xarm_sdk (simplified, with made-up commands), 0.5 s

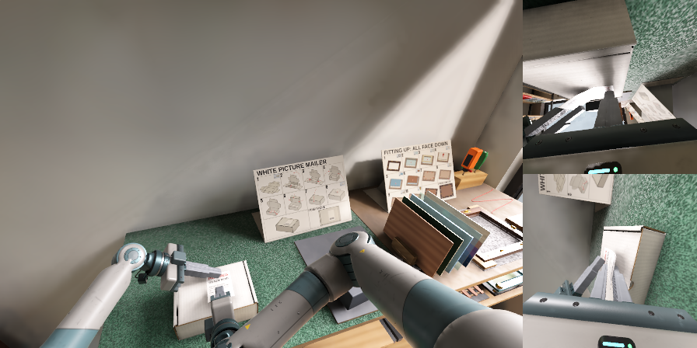R 553 -27 104, 87 -1 -50, -50 0 -87, 12. L 632 -26 94, 0 -82 -57, 100 0 0, 0. Base. Camera 140 -25 762, 81 -24 -53, -29 -96 0
right.set_servo_cartesian([552.8, -27.3, 103.6, -120.1, -0.2, -90.3])
right.set_gripper_position(82)
left.set_servo_cartesian([632.0, -25.6, 94.0, 179.8, 55.5, 89.7])
left.set_gripper_position(0)
base.move(0.0, 0.0, 0.0)

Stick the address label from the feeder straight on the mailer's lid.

right.set_servo_cartesian([538.4, -27.3, 124.3, -122.8, -0.2, -90.5])
left.set_servo_cartesian([631.1, -24.9, 88.0, 180.2, 54.7, 90.1])
